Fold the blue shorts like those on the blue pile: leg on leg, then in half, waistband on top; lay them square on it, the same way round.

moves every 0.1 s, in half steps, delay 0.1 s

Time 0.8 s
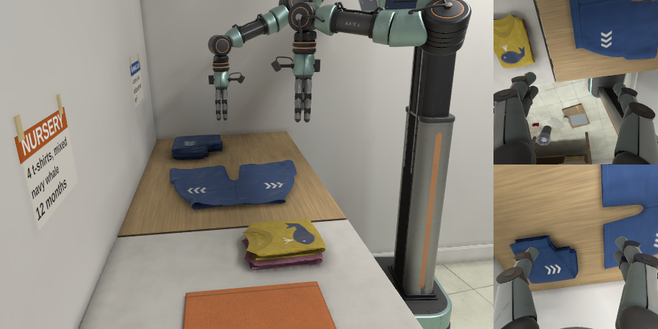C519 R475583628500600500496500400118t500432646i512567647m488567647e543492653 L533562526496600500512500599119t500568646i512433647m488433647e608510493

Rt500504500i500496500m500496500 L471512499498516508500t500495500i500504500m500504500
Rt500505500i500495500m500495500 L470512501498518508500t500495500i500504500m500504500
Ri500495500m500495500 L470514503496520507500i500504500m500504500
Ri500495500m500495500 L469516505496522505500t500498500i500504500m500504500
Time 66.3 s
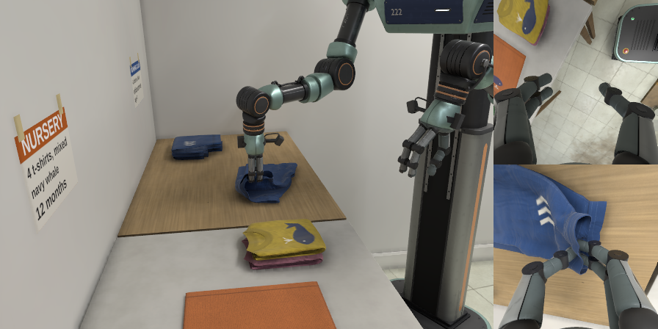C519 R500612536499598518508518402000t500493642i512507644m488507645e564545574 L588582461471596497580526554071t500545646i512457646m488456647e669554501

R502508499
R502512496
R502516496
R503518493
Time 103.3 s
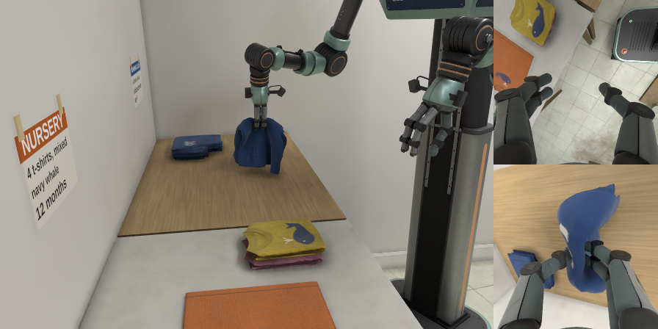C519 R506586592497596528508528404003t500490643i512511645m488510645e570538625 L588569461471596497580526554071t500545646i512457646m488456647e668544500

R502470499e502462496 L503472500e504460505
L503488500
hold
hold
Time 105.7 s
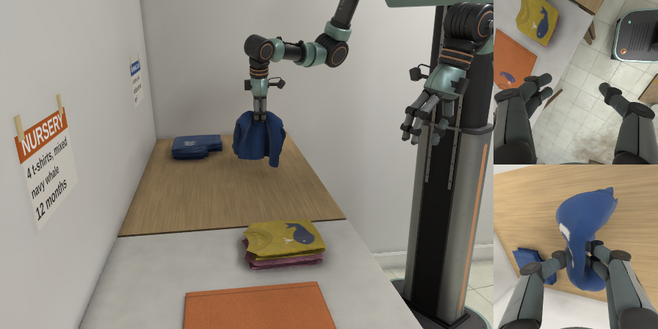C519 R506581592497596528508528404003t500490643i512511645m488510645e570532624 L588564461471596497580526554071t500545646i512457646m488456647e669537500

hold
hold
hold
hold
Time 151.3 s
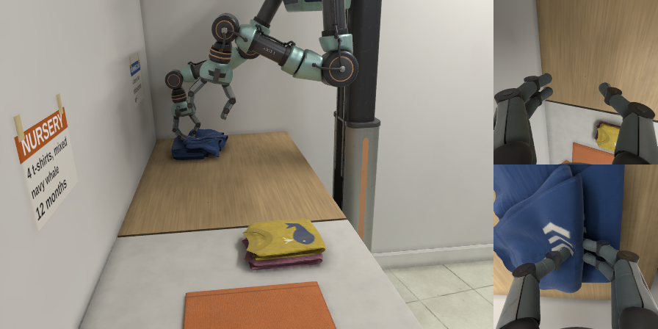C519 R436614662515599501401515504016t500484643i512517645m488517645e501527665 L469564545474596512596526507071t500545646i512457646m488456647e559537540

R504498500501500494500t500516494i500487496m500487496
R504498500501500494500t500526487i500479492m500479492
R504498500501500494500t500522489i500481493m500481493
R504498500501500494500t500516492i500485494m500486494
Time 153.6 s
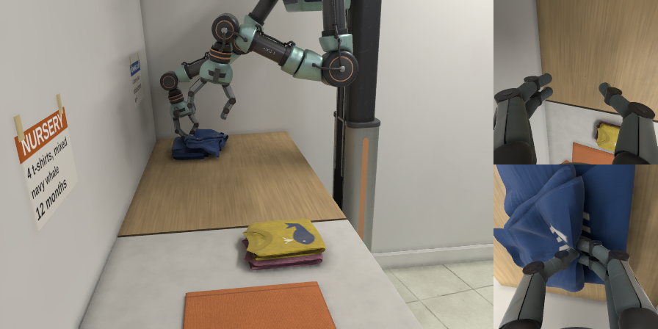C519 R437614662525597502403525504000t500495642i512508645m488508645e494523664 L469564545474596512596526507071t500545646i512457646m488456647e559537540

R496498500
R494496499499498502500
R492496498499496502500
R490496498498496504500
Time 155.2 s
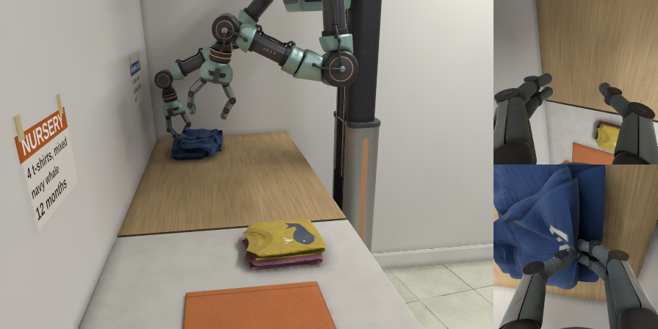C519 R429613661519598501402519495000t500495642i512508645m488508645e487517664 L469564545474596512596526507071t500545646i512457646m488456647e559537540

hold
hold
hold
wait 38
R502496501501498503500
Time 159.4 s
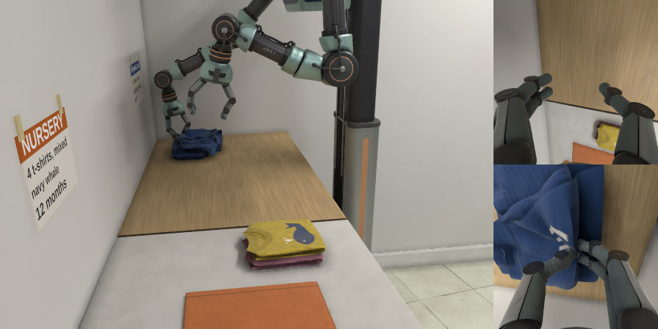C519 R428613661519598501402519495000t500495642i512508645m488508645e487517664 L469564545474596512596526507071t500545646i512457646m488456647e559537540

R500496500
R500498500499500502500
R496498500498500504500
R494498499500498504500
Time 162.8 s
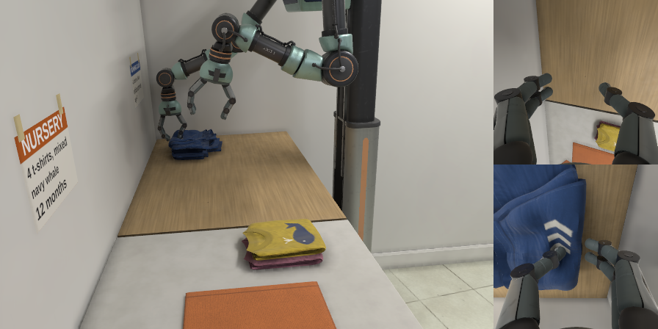C519 R420613661502600500401502488029t500476645i512522647m488522647e492521664 L469564545474596512596526507071t500545646i512457646m488456647e559537540

R506498501i500504500m500504500
Rt500496500i500504500m500504500
R506498501i500504500m500504500
Rt500497500
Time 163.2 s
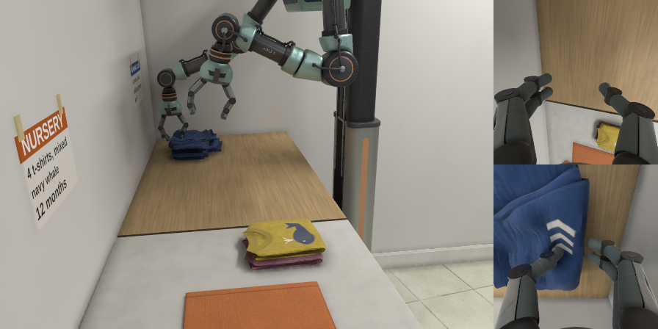C519 R421613661502600500401502488036t500473645i512526647m488526647e493522664 L469564545474596512596526507071t500545646i512457646m488456647e559537540

R504498500
hold
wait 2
R503496499
R503494499
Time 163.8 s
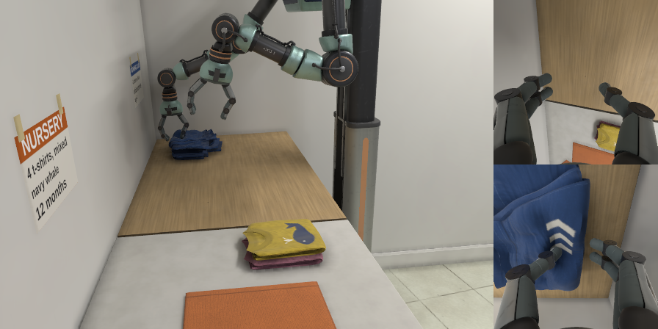C519 R421613661502600500401502488042t500470645i512529647m488529647e493522664 L469564545474596512596526507071t500545646i512457646m488456647e559537540

R504490502
R504486502
R502482501
R502480501
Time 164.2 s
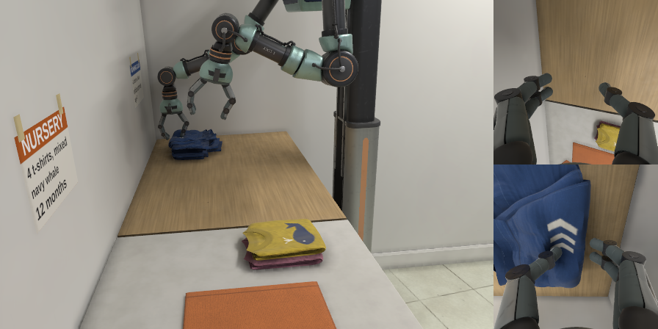C519 R422611661502600500401502488042t500470645i512529647m488529647e494523665 L469564545474596512596526507071t500545646i512457646m488456647e559537540

R506480501
R510480502500502500500t500498500i500502500m500502500
R512480503499502502500
R515480505t500496500i500504500m500504500
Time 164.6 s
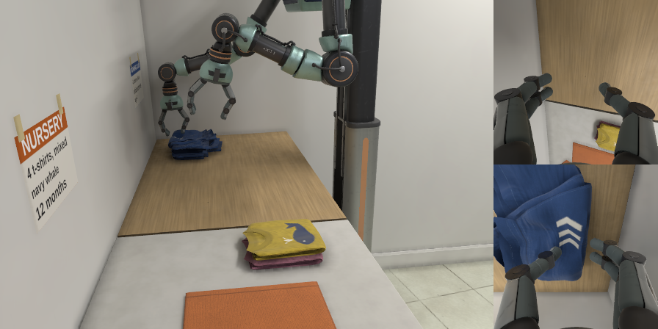C519 R422607661502600500401502489043t500469645i512530647m488530647e497525665 L469564545474596512596526507071t500545646i512457646m488456647e559537540

R522484506501502503500
R526488505t500496500i500504500m500504500
R532490506499502502500t500496500i500504500m500504500
R532492506499502502500t500496500i500504500m500504500
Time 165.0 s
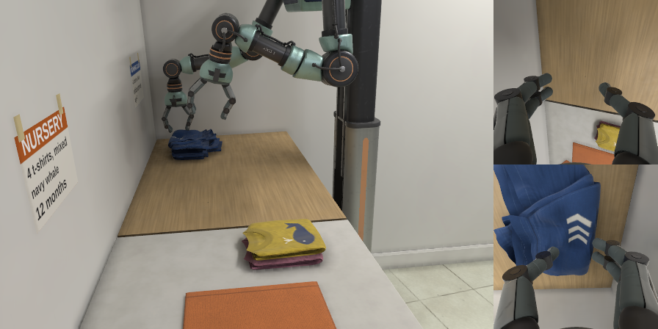C519 R427604662500600500400500490051t500465645i512533647m488533647e504529666 L469564545474596512596526507071t500545646i512457646m488456647e559537540

R534498507t500496500i500504500m500504500
R533502504500502500500
R530504503
R527508504
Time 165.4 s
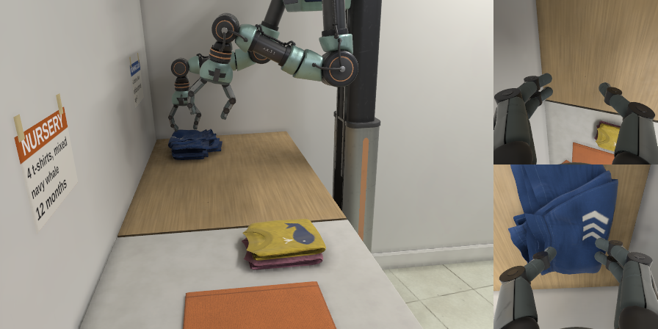C519 R434604663499600500400499492059t500461645i512537647m488537647e512532668 L469564545474596512596526507071t500545646i512457646m488456647e559537540

R523512502
R517514501
R513518501
R508518502500502500500
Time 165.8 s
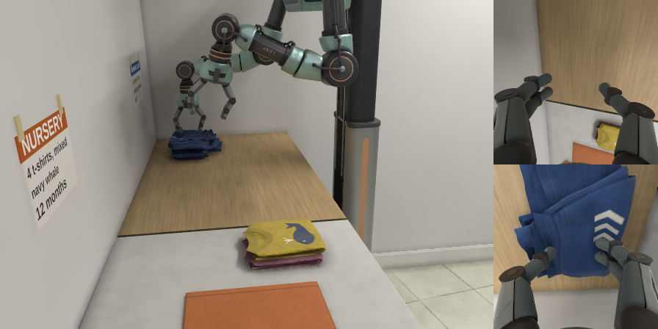C519 R438607663500600500400500492059t500461645i512538647m488538647e516534668 L469564545474596512596526507071t500545646i512457646m488456647e559537540

R504518500
R503516499500500500500
R501512498
R502510501
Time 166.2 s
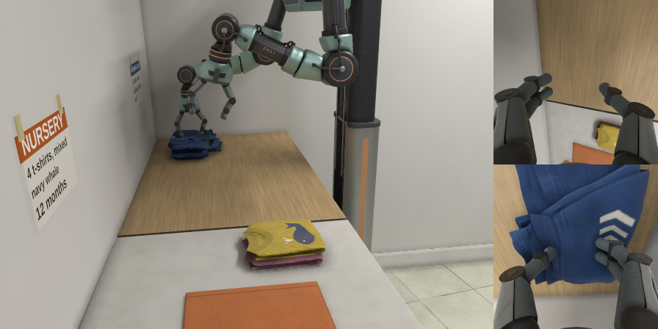C519 R438611664500600500400500492059t500461645i512538647m488538647e516534668 L469564545474596512596526507071t500545646i512457646m488456647e559537540

R502508501
R502504501
hold
R504500500
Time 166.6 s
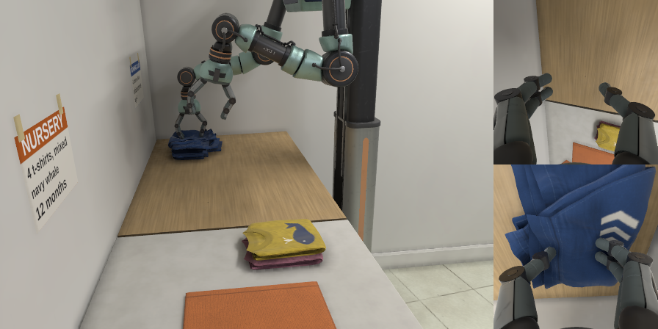C519 R438613664500600500400500492059t500461645i512538647m488538647e515534668 L469564545474596512596526507071t500545646i512457646m488456647e559537540

R506500501
R509498500
R511498501500498500500
R513500501
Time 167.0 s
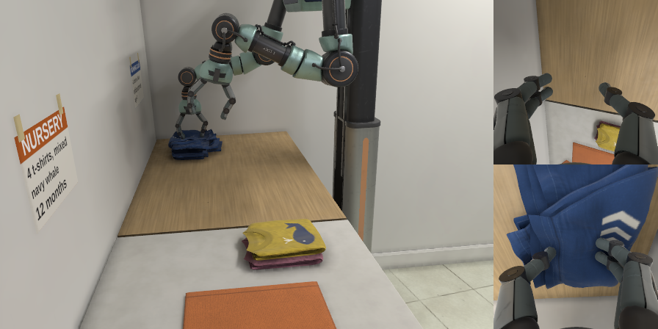C519 R439613664500600500400500492060t500461645i512538647m488538647e516534668 L469564545474596512596526507071t500545646i512457646m488456647e559537540

R513498501
R514498502
R514500502500498500500
R513500501
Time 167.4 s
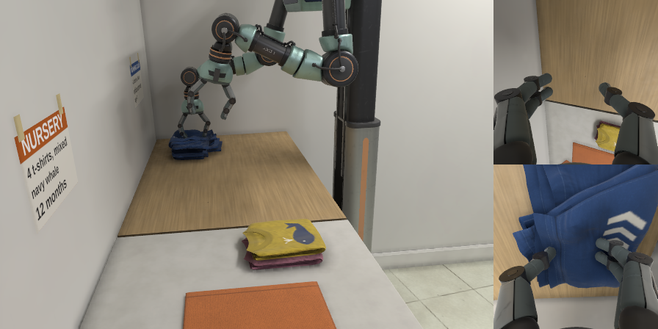C519 R442613664500600500400500491060t500461645i512538647m488538647e519535668 L469564545474596512596526507071t500545646i512457646m488456647e559537540

R513498501
R513498501
R511498501500498500500
R509500500
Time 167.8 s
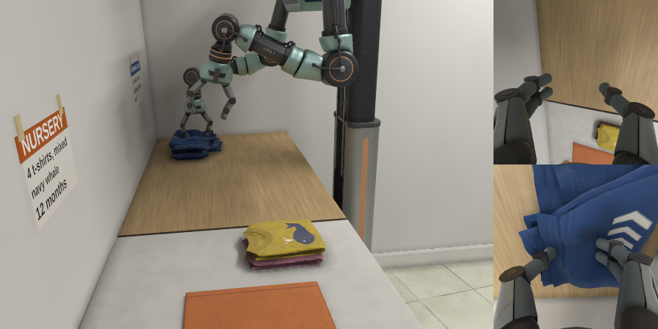C519 R444613664500600500400500490060t500461645i512538647m488538647e521535669 L469564545474596512596526507071t500545646i512457646m488456647e559537540

R507500499
hold
hold
hold
R502494501
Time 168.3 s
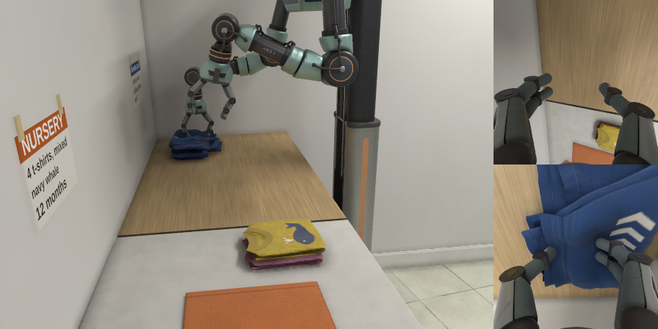C519 R445613664500600500401500490060t500461645i512538647m488538647e522536669 L469564545474596512596526507071t500545646i512457646m488456647e559537540

R502490501
R504484502
R504480500
R503474499
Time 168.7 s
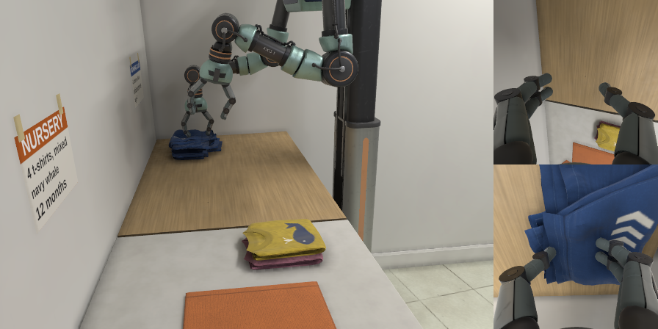C519 R445611664500600500401500490060t500461645i512538647m488538647e523536669 L469564545474596512596526507071t500545646i512457646m488456647e559537540

R500468500
R500460500
R504454502t500496500i500504500m500504500
R514448502
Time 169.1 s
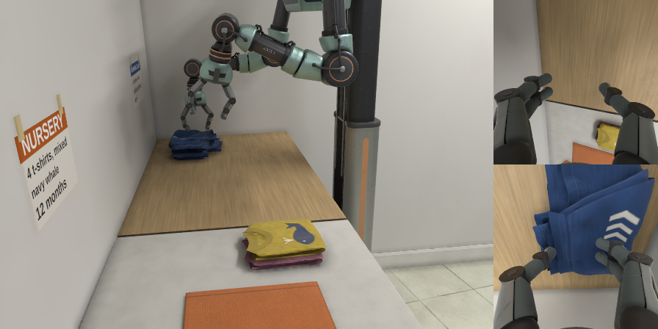C519 R445604664500600500401500490060t500461645i512538647m488538647e524536669 L469564545474596512596526507071t500545646i512457646m488456647e559537540

R528448502
R541448501t500494500i500506500m500506500
R549452503t500496500i500504500m500504500
R561460502t500492500i500508500m500508500
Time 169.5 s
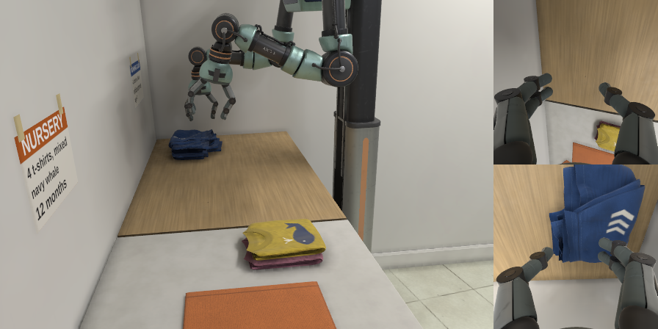C519 R450594664499600500401499490069t500457645i512542647m488542647e530537671 L469564545474596512596526507071t500545646i512457646m488456647e559537540

R568466501t500497500i500504500m500503500
R572474498t500491500i500509500m500509500
R571478495t500497500i500503500m500503500
R565482493t500490500i500510500m500510500
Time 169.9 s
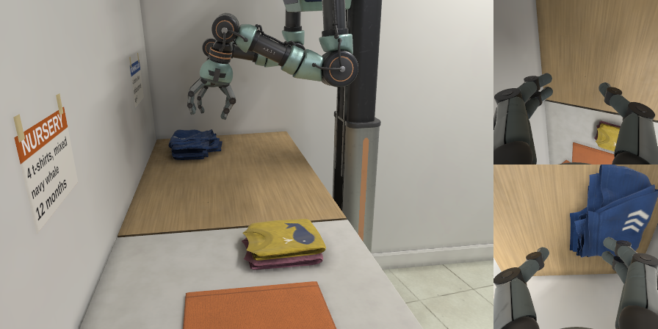C519 R466586664499600500401499490085t500448645i512551647m488551647e543538673 L469564545474596512596526507071t500545646i512457646m488456647e559537540

R554486494t500498500i500502500m500503500
R540492494t500490500i500510500m500510500
R528494497t500492500
R516496499t500493500
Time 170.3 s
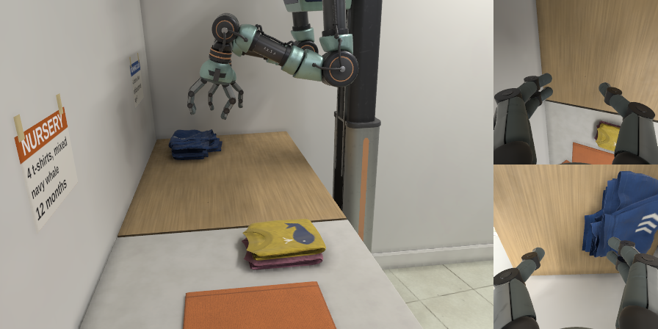C519 R476584663500600500401500490100t500441646i512558647m488558647e554537671 L469564545474596512596526507071t500545646i512457646m488456647e559537540

hold
hold
hold
hold
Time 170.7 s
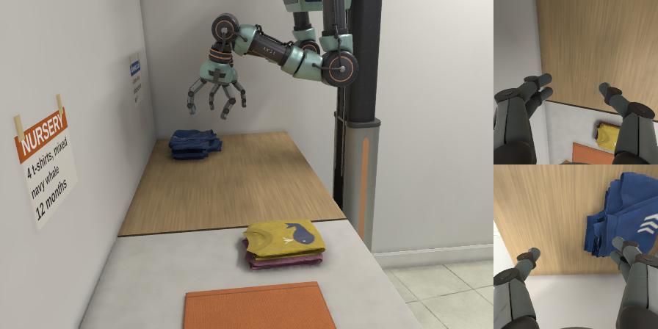C519 R477584663500600500401500490109t500436646i512562647m488562647e556536671 L469564545474596512596526507071t500545646i512457646m488456647e559537540

hold
hold
hold
hold
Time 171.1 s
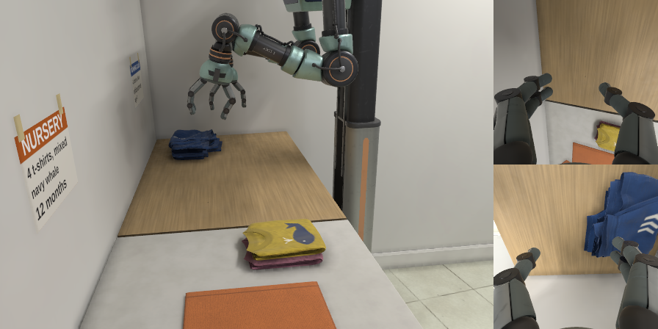C519 R477584663500600500401500490109t500436646i512562647m488562647e555536671 L469564545474596512596526507071t500545646i512457646m488456647e559537540

hold
hold
hold
hold
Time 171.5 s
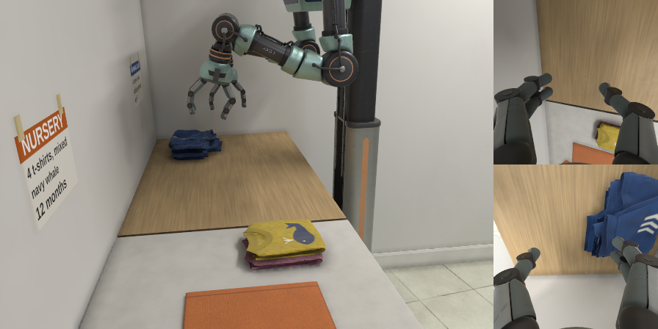C519 R477584663500600500401500490109t500436646i512562647m488562647e555536671 L469564545474596512596526507071t500545646i512457646m488456647e559537540

done
